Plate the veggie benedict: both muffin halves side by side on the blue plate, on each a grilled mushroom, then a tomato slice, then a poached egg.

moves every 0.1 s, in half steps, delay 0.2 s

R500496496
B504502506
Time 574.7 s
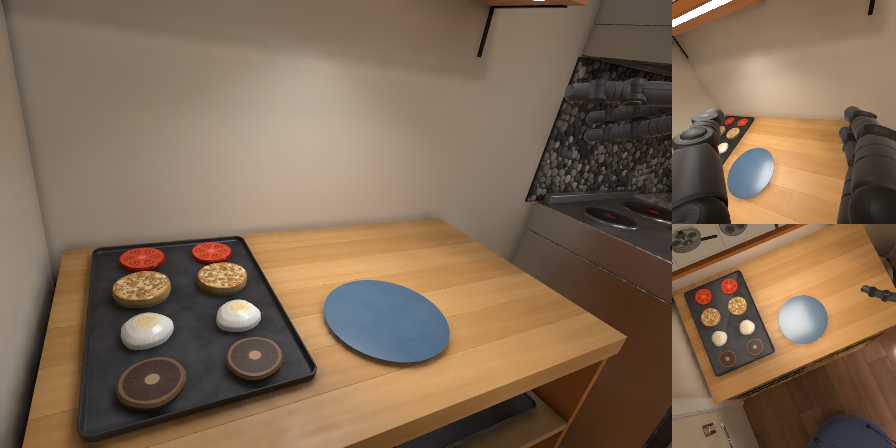C524 R600513399429530563570527566152t500408677i515590678m485590678e734565323

B515509521
B526516539
B534521550
R484502503 B535522550
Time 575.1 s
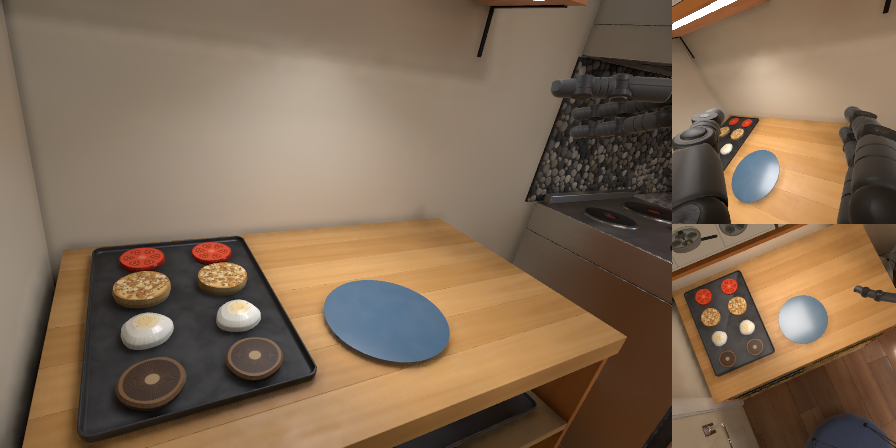C524 R590512399426529560567528569152t500408677i515590678m485590678e728565328

B528517541
B516509524
hold
hold
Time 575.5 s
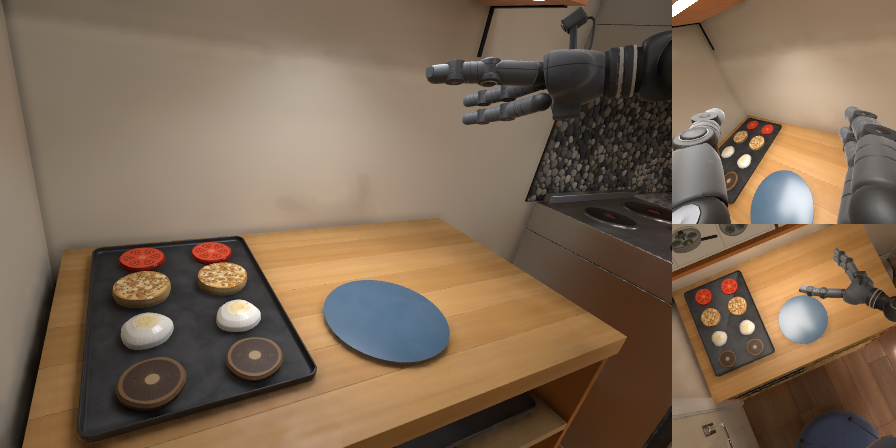C524 R547514399419530550558527577152t500408677i515590678m485590678e696565346

hold
hold
hold
hold
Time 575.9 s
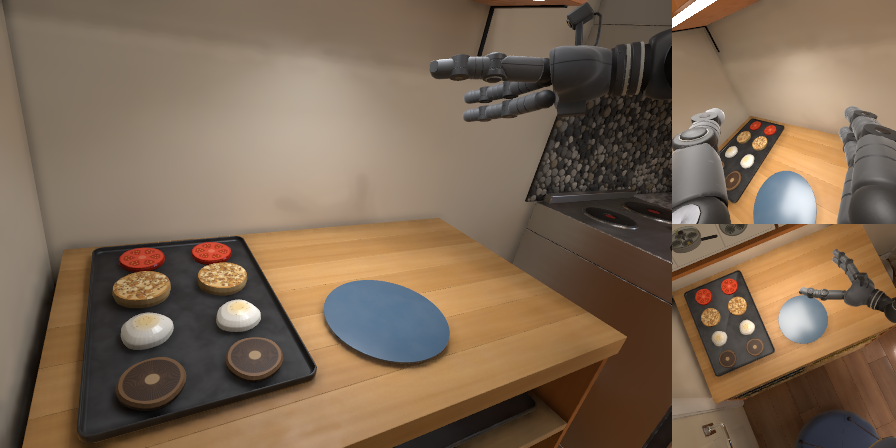C524 R549513398418529550557527577152t500408677i515590678m485590678e694565347

hold
hold
hold
hold
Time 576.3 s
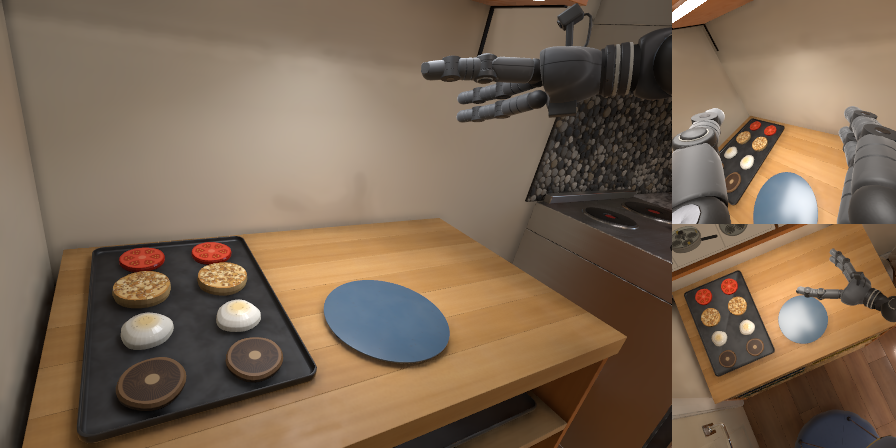C524 R548513398419530550557527577152t500408677i515590678m485590678e693565348

hold
hold
hold
hold
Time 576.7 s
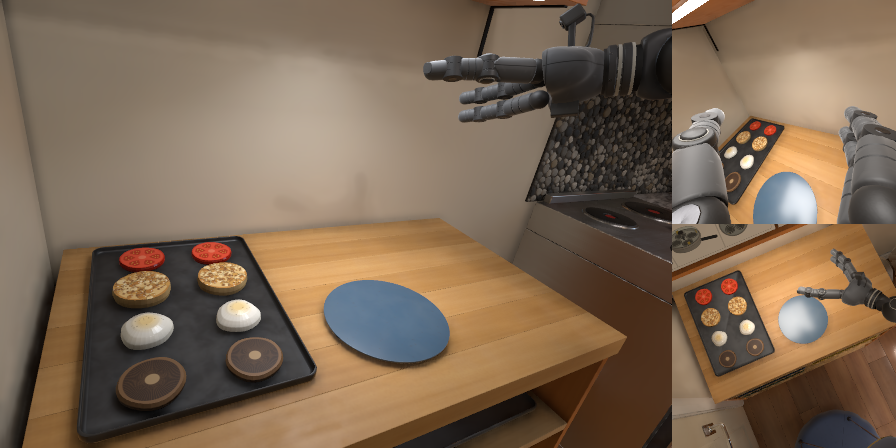C524 R548513398419530550557527577152t500408677i515590678m485590678e693565348

hold
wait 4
R483510489494498498500
R463526482486498493500
R441540477481496489500
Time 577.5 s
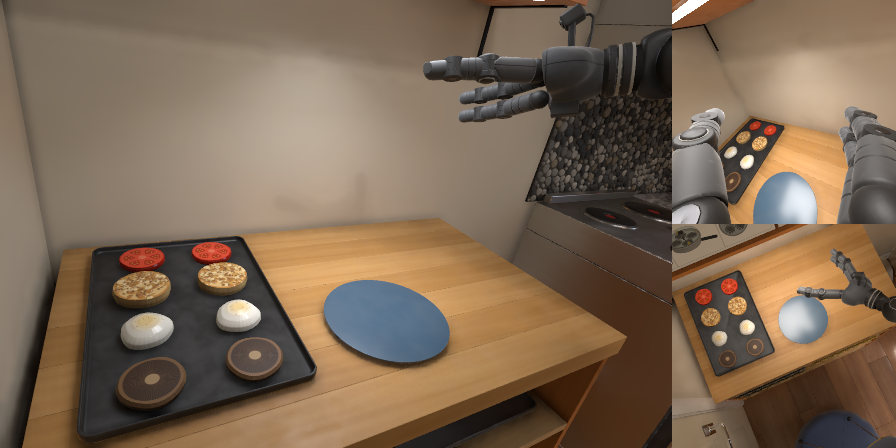C524 R548513398419530550557528577152t500408677i515590678m485590678e693565348

R429550474477494487500
R425554472473494486500e464440580
R428554470473494486500e469426582
R431552472475494485500
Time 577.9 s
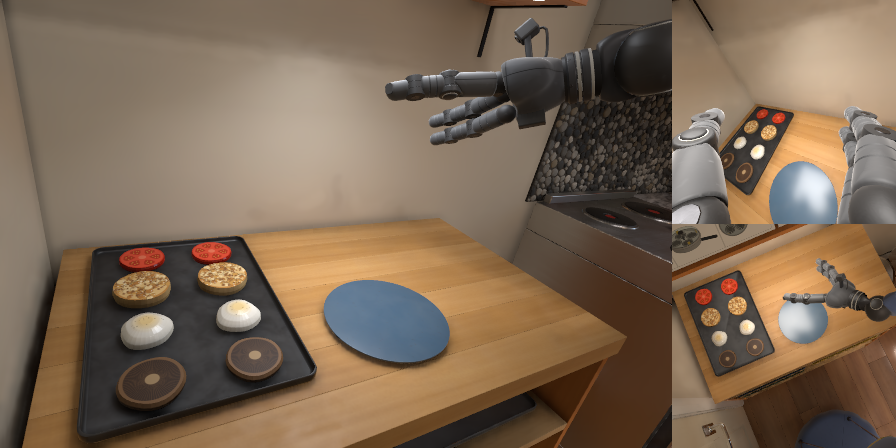C524 R535523394420542542557535574152t500408677i515590678m485590678e687558360

R433552472475496485500
R430552470475496485500
R428552470475496485500
R425552472475496483500e414480539
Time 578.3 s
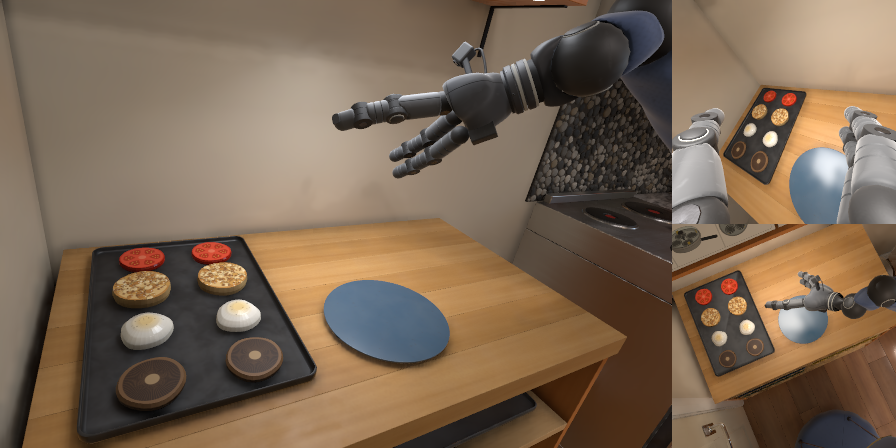C524 R518537388424558529559543568152t500408677i515590678m485590678e670547377

R425552472475496483500e418470542
R427552472475498483500e420468538
R427556472475498483500e426458538
R423554472475498481500e427440544
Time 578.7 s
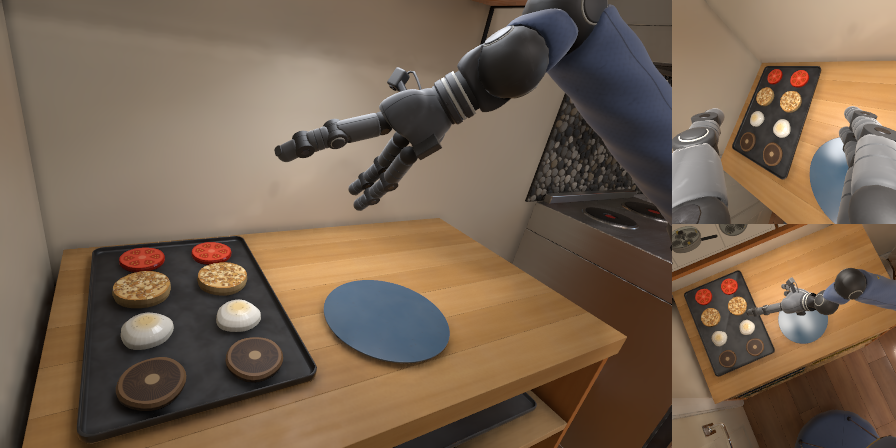C524 R502550382431571516563548560152t500408677i515590678m485590678e651543385

R421556472475498481500e423432544
R421558472475500481500e418434540
R421562472475500479500e416434535
R421562474473500478500e408436527
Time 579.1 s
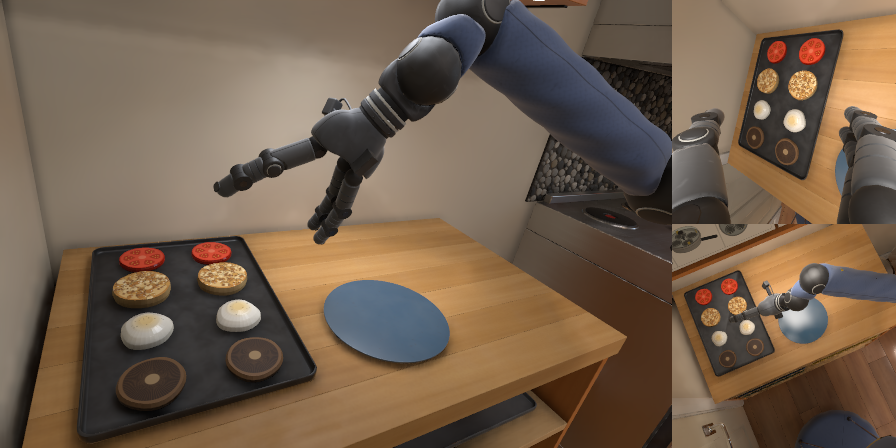C524 R485563376442581501570549552152t500408677i515590678m485590678e633530394

R431562476475500479500e409436521
R445562481481500477500e411440515
R463550488485500479500e425446510
R474536491489500483500e444456505
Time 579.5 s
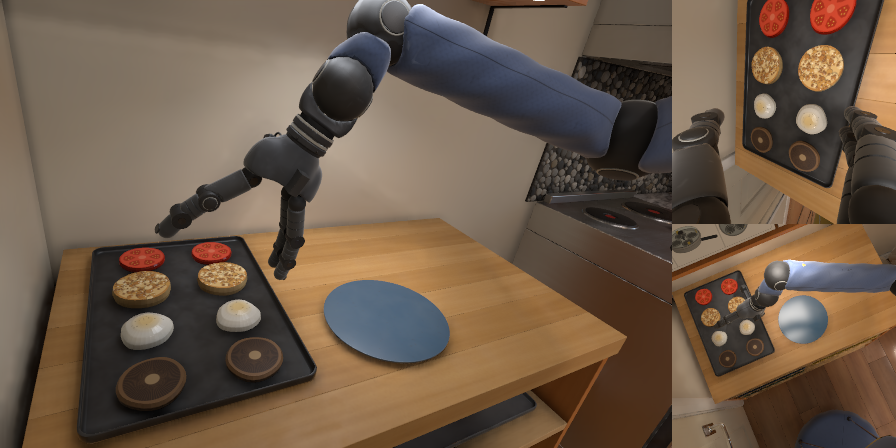C524 R472576371454588488577546544152t500408677i515590678m485590678e618520398

R488520495495500490500e470470504
hold
R502498498
hold
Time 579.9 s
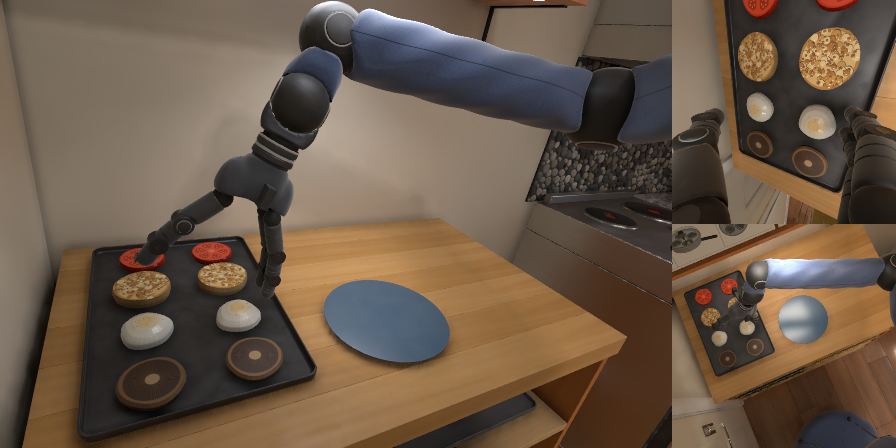C524 R468583370464591482582541541152t500408677i515590678m485590678e605510399

hold
hold
R498498496
R498496494
hold
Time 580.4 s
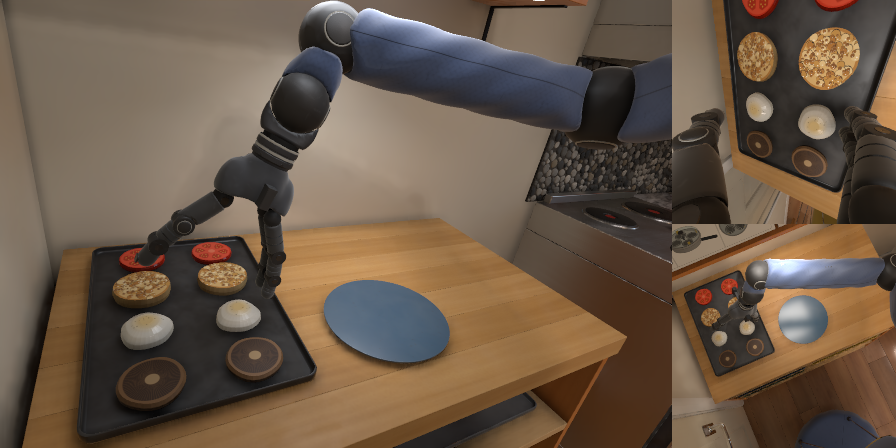C524 R468583370464591482582541541152t500408677i515590678m485590678e605510399

hold
hold
R506506496
R510516495500502500500
R508522494
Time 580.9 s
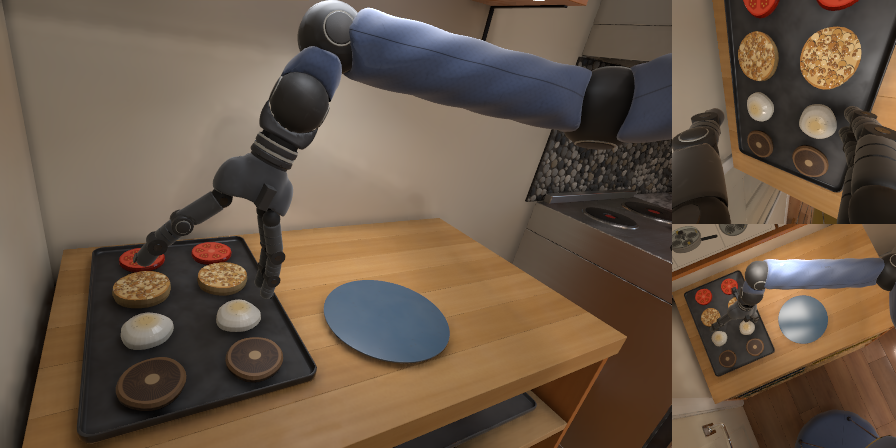C524 R468583369464591482582541541152t500408677i515590678m485590678e605510399

R504518496
R500510496
hold
hold
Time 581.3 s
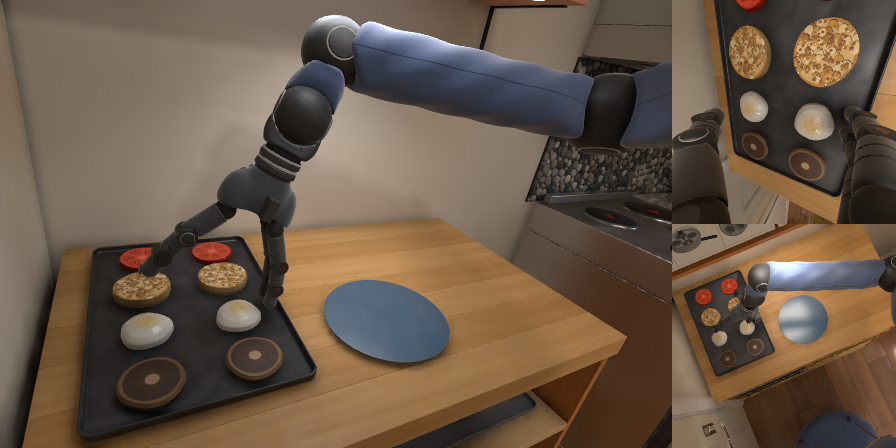C524 R469588369464591482582541540152t500408677i515590678m485590678e607512399

hold
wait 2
R500500498
R500502498
R500502498
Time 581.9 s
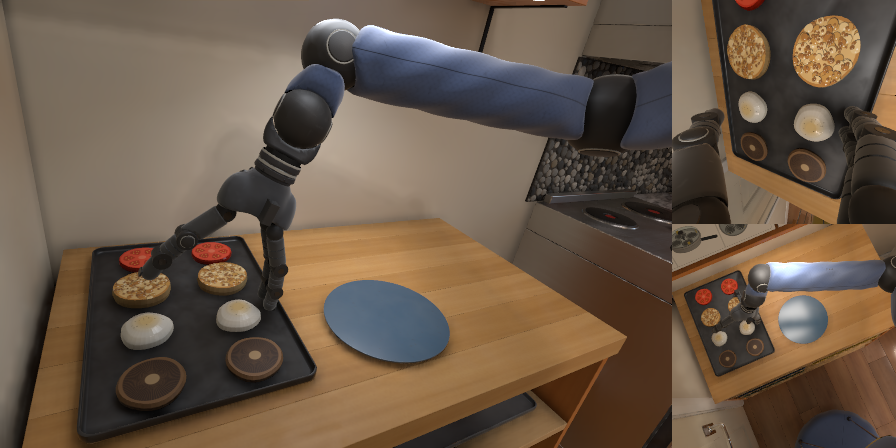C524 R469588369464591482582541540152t500408677i515590678m485590678e607512399

R500502496
R500504496
R500504496
R500504498
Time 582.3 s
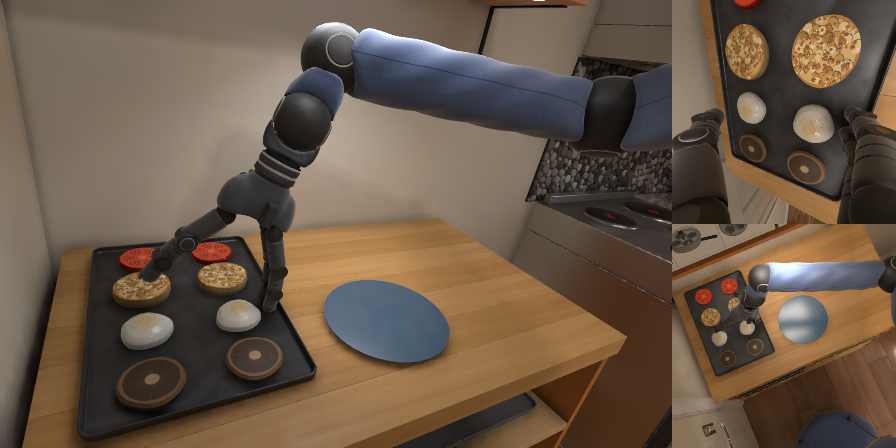C524 R469590369464591482582541540152t500408677i515590678m485590678e607513399

R500502498
R500496498
hold
hold
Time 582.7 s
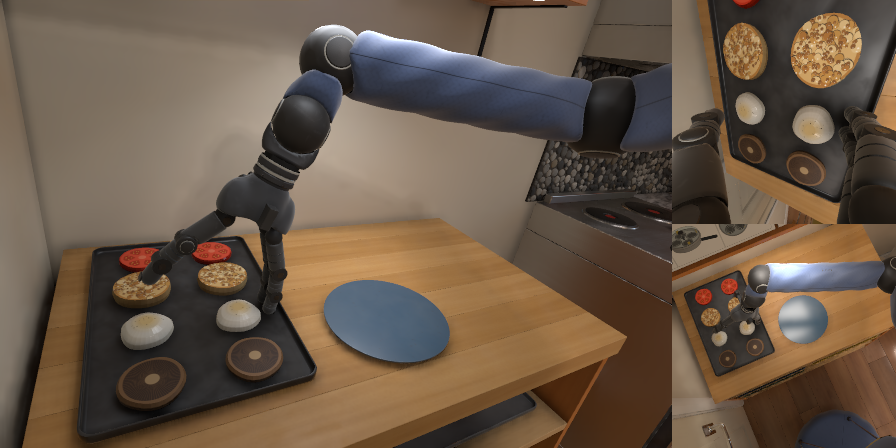C524 R469590369464592482582540540152t500408677i515590678m485590678e606513398

hold
hold
hold
R504496498
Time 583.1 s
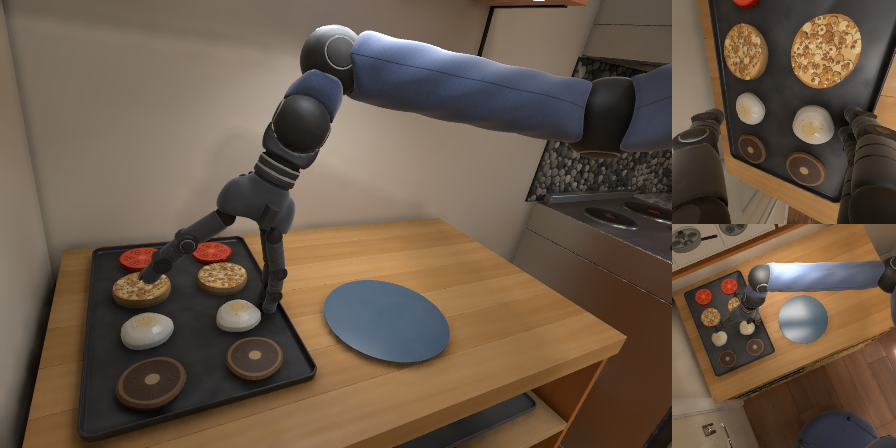C524 R469590369464591482582541540152t500408677i515590678m485590678e607513398

R508494498
R516494499
R522496497
R528498496
R536498496
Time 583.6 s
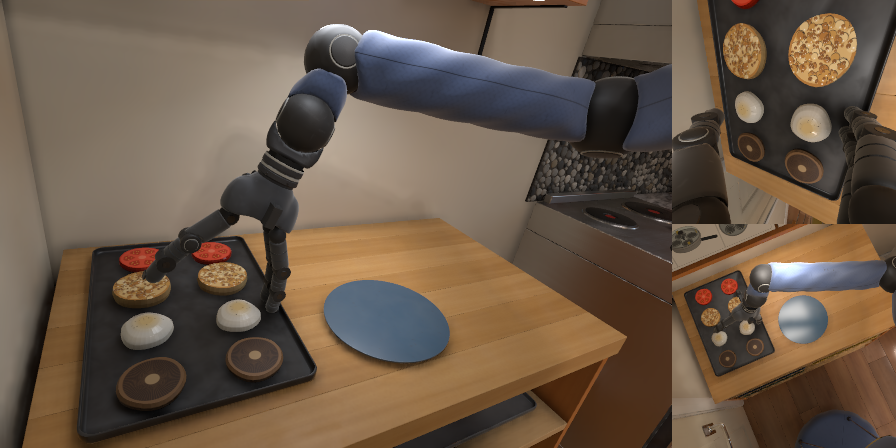C524 R471589369464591482582541540152t500408677i515590678m485590678e608513399

R544498498i500503499
R548498497m500503499
R548498497m500504499
R546498497i500504498m500504498
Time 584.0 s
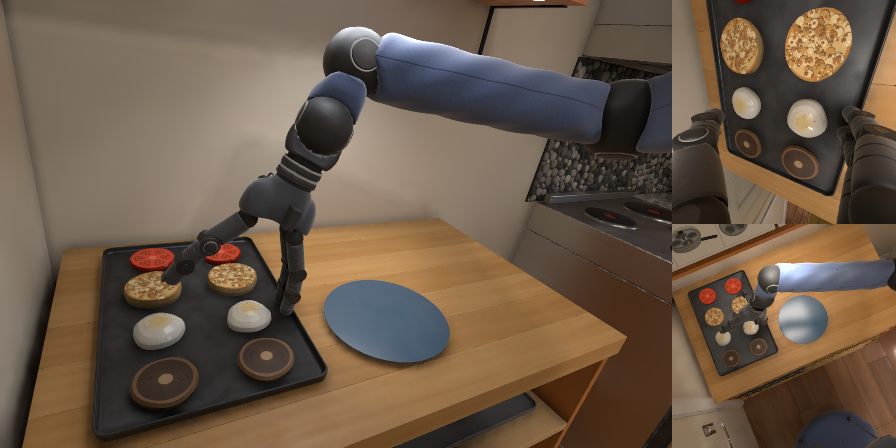C524 R479589369463591482582541541152t500408677i515588679m485588679e618513400

R542500496m500504498
R536500496i500504498m500504498
R528498498m500505498
R520496499
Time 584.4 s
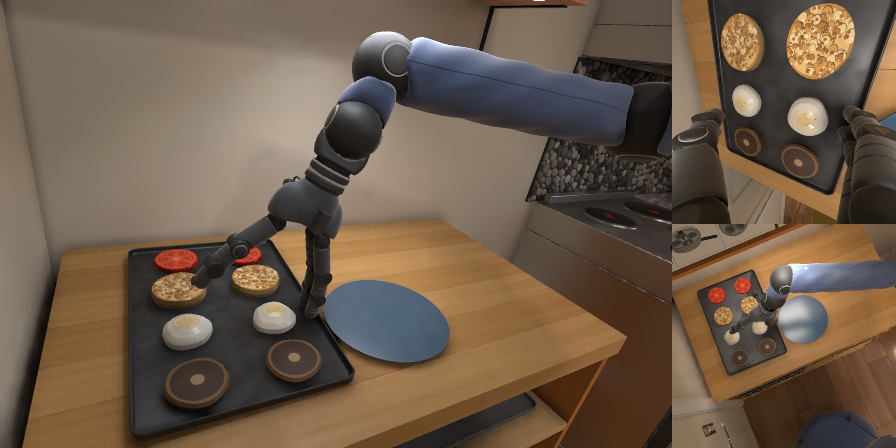C524 R488589369463591482582541541152t500408677i515589678m485589679e626513401

R508486496i500505498m500506498
R498474496
R488460495i500503499m500505498
R476454497i500498501m500500499
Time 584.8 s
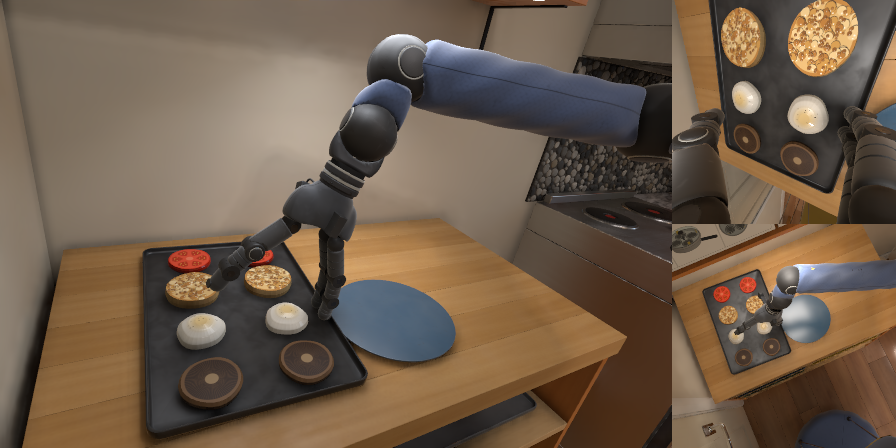C524 R491589369463591482582541541152t500408677i515591678m485590678e629512401

R448464503506502494500m500497501
R421484510511504489500i500497501
R405500513515504487500e370476489
R401508515515504487500e372448491
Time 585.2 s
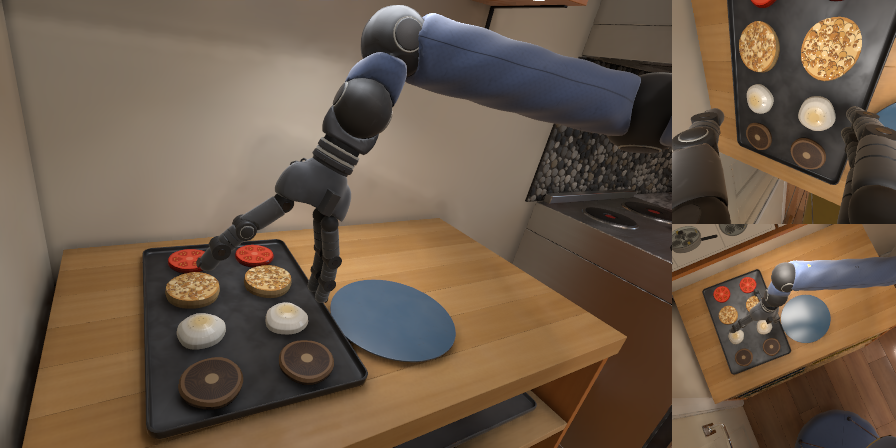C524 R486581369464592484583539541152t500408677i515592677m485593677e621509402

R403510517515504489500e372418491
R409512517515506489500e373404485
R425516510509504486500e381422475
R442522501503502484500e396446468
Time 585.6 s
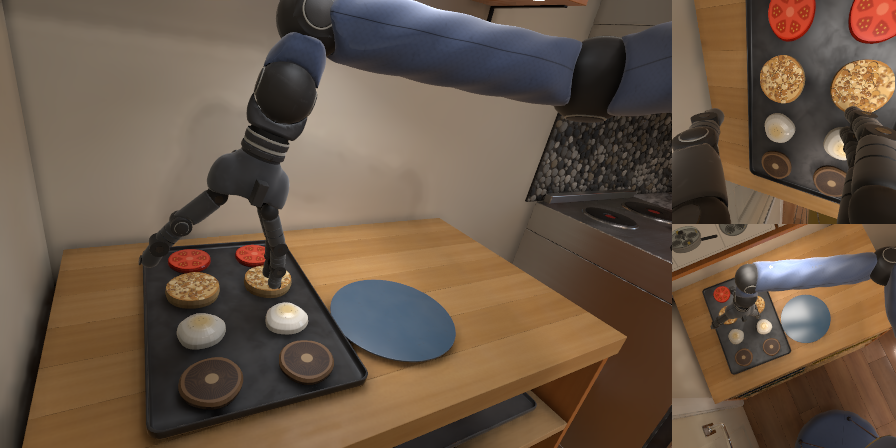C524 R464584374474596494587526541152t500408677i515590678m485591678e588493399

R462522496499502486500e418470469
R478516495497502490500e445482477
R492508496e475492489
R498498496
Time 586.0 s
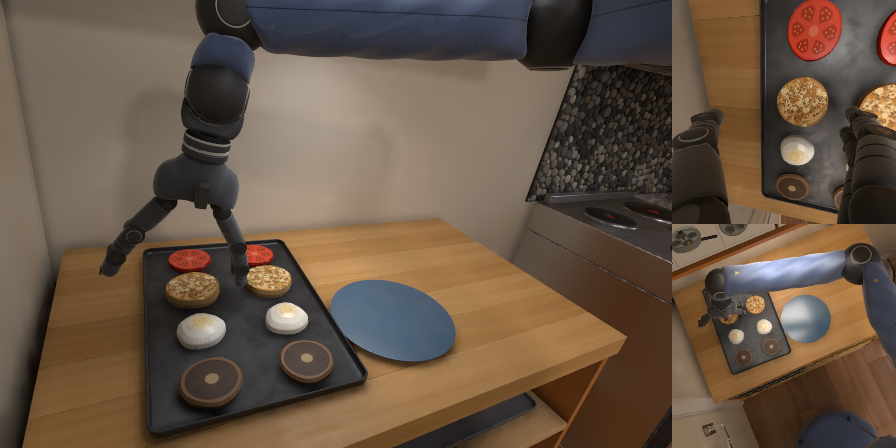C524 R453589374485599494590516540152t500408677i515590678m485591678e571484394

hold
hold
R490508505502498496500
R481518513505498490500
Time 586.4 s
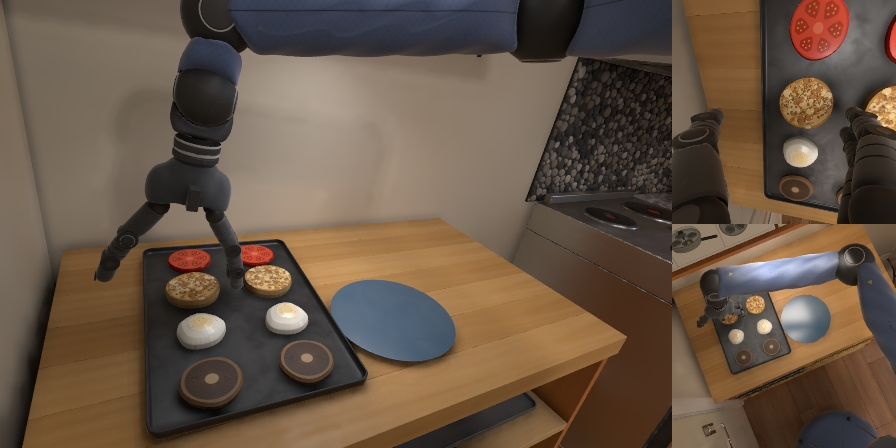C524 R452590374486599494591516539152t500408677i515590678m485591678e570484393

R483526509505500490500e449492473
R492526504504500492500e463482480
R498516500e475492487
R498506498e486502491
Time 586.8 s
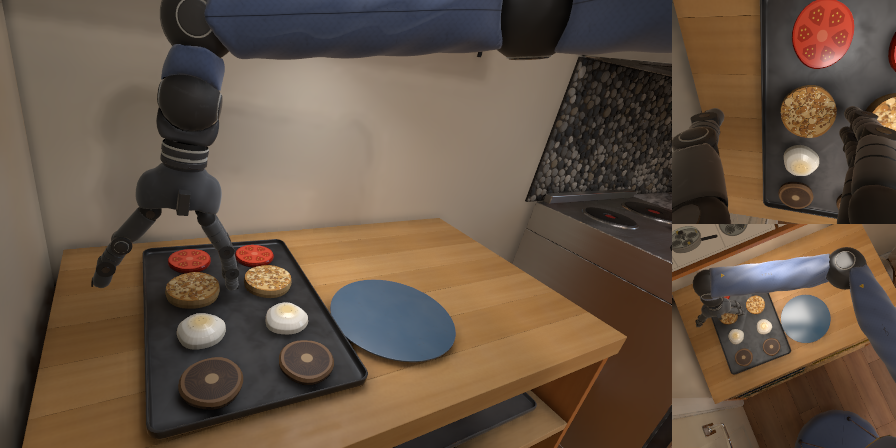C524 R449595376491600496591510540152t500408677i515590678m485591678e561482389

R490502491
R481500487
R471496484
R469496484
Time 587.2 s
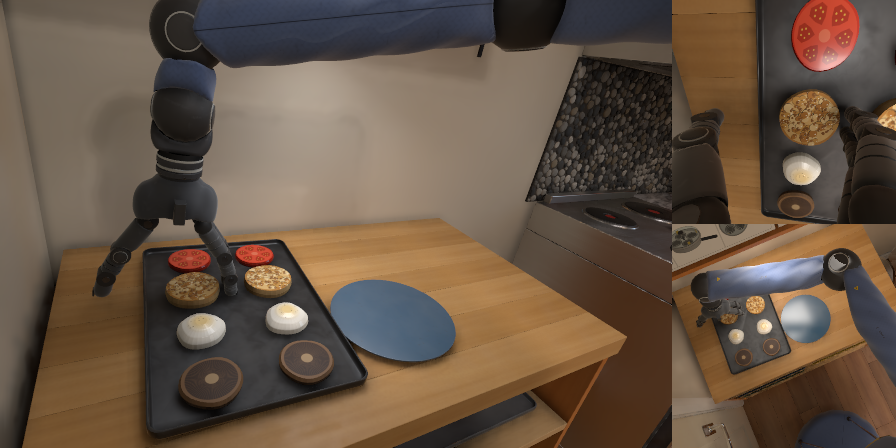C524 R449597376492600496591509541152t500408677i515590678m485591678e559481388

R473496484
R481496489
R488498493
R492498494
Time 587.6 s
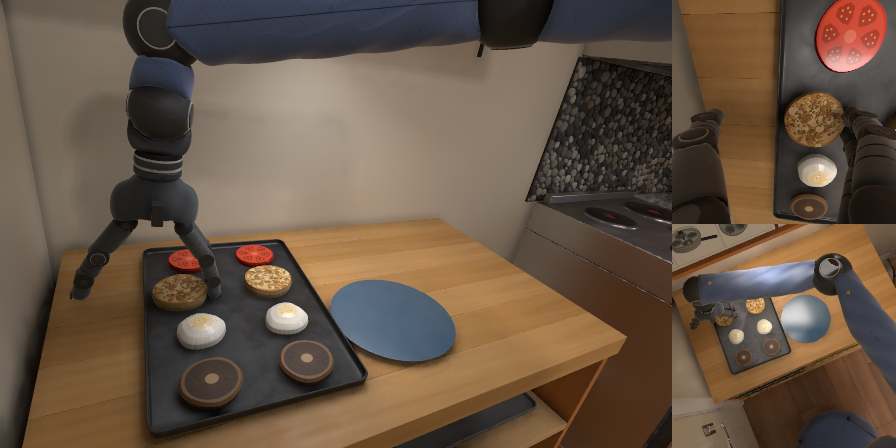C524 R443597373493600496591508541152t500408677i515590678m485591678e554482384

R496500494
R500500496
hold
R500498498
